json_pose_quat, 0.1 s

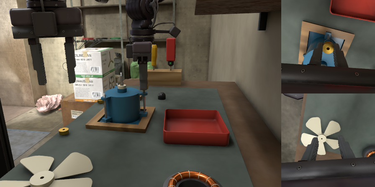R 410 -236 1044, 0 0 -100, 92 38 0, 42. L 525 4 973, 0 0 -100, 17 -99 0, 22. Base. Camera 656 -604 1131, -22 93 -29, 98 22 -3
{"right": {"position": [0.410, -0.236, 1.044], "rotation": [0.001, 0.556, 0.831, 0.002], "gripper": 0.042}, "left": {"position": [0.525, 0.004, 0.973], "rotation": [0.002, 0.997, 0.083, -0.001], "gripper": 0.022}, "base": [0.000, 0.000, 0.000]}

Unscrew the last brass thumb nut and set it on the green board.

{"right": {"position": [0.411, -0.230, 1.045]}, "left": {"position": [0.525, 0.005, 0.977], "rotation": [0.002, 0.997, 0.081, -0.001], "gripper": 0.000}}
